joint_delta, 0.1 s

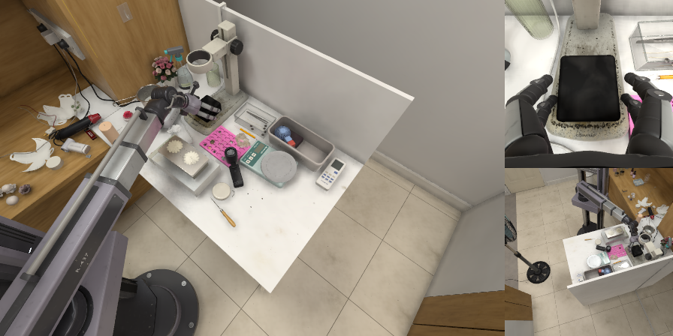R joints -70 103 110 -18 -53 119, 399 767 65, 44 48 -76, 73 -68 0, 107, tips 18 -62 147, 18 61 147, -18 61 147, -18 -61 147. Torso joints 672. Camera 541 -26 886, 4 50 -87, 100 -8 0

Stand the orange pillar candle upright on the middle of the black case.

R490485485470533522501t500500500i500500500m500500500r500500500
